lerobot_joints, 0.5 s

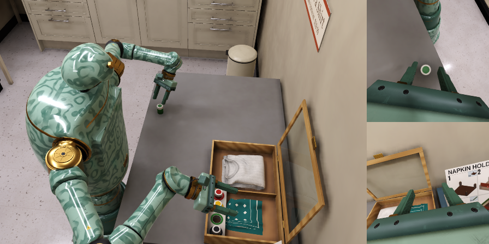R joints 88 60 -87 126 40 -81 -75, 577 -246 322, 93 -1 -36, -1 -100 1, 69. L joints -38 63 32 109 136 -122 -79, 210 443 92, -30 -44 -85, -82 57 0, 51. Torso joints 350. Base. Camera 501 -816 1261, -9 69 -72, 99 12 -1
{"right_j1.pos": 87.9, "right_j2.pos": 59.6, "right_j3.pos": -86.8, "right_j4.pos": 126.1, "right_j5.pos": 39.7, "right_j6.pos": -80.8, "right_j7.pos": -75.3, "right_grip.pos": 63, "left_j1.pos": -38.4, "left_j2.pos": 63.3, "left_j3.pos": 31.6, "left_j4.pos": 109.1, "left_j5.pos": 136.2, "left_j6.pos": -121.6, "left_j7.pos": -78.7, "left_grip.pos": 46, "t1.pos": 350.2, "forward.pos": 0.0, "left.pos": 0.0, "turn_left.pos": 0.0}

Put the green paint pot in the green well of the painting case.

{"right_j1.pos": 87.9, "right_j2.pos": 59.6, "right_j3.pos": -86.8, "right_j4.pos": 126.2, "right_j5.pos": 39.7, "right_j6.pos": -80.9, "right_j7.pos": -75.3, "right_grip.pos": 63, "left_j1.pos": -35.4, "left_j2.pos": 62.6, "left_j3.pos": 27.2, "left_j4.pos": 107.5, "left_j5.pos": 132.9, "left_j6.pos": -120.2, "left_j7.pos": -80.6, "left_grip.pos": 46, "t1.pos": 350.2, "forward.pos": 0.1, "left.pos": 0.0, "turn_left.pos": 0.0}
